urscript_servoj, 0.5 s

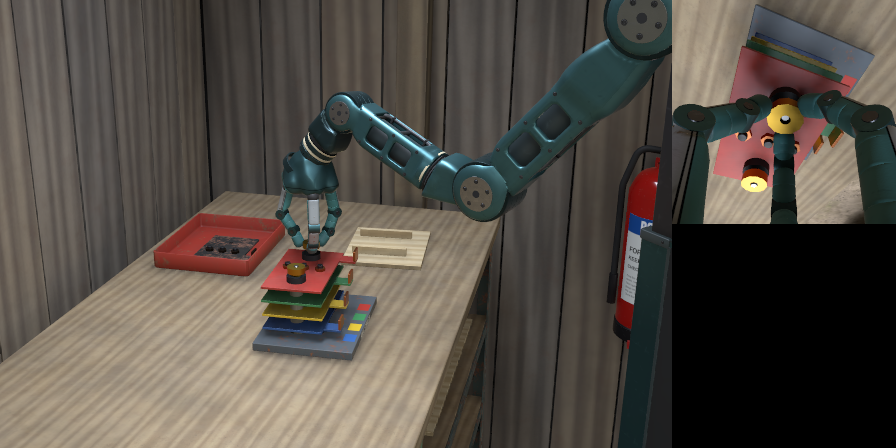R joints 64 33 82 9 -76 168, 329 -477 988, 1 0 -100, -63 78 -1, 25, tips 0 -20 152, 18 11 152, -18 11 152. Torso joints 771. Base. Camera 1002 844 1555, -45 -82 -34, -88 48 0
servoj([1.1218, 0.5763, 1.4340, 0.1587, -1.3207, 2.9255])
rq_move(212)
set_thumb([0.000, -0.020, 0.152])
set_index([0.018, 0.011, 0.152])
set_middle([-0.018, 0.011, 0.152])
set_torso([0.771])
set_base([0.000, 0.000, 0.0000])

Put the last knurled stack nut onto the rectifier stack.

servoj([1.1511, 0.5904, 1.4040, 0.2947, -1.3576, 2.7213])
rq_move(202)
set_thumb([0.000, -0.023, 0.152])
set_index([0.021, 0.012, 0.152])
set_middle([-0.020, 0.012, 0.152])
set_base([0.000, 0.000, 0.0003])
